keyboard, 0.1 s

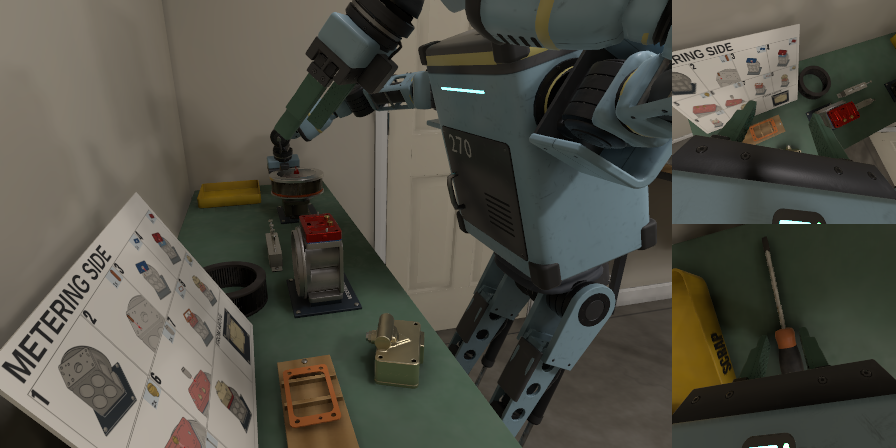R -201 413 1522, -6 97 25, 97 0 24, 42. L -38 58 507, -61 76 23, 36 0 93, 75. Base. Camera 1276, -1 35 94, 100 3 0

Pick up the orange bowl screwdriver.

-
